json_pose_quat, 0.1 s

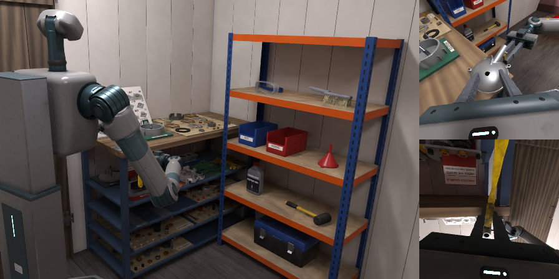R 573 68 842, 12 99 -4, -99 12 12, 21. L 560 190 905, 49 -58 -65, -78 -63 -2, 58. Base. Camera -823 -1152 1470, 84 47 -28, 50 -86 4
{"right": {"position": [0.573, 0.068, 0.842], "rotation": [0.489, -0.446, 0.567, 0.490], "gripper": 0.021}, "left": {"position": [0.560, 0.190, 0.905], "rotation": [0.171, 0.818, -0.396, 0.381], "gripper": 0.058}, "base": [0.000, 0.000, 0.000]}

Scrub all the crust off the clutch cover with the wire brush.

{"right": {"position": [0.565, 0.073, 0.842], "rotation": [0.485, -0.448, 0.571, 0.488], "gripper": 0.000}, "left": {"position": [0.559, 0.189, 0.892], "rotation": [0.178, 0.824, -0.393, 0.366]}}
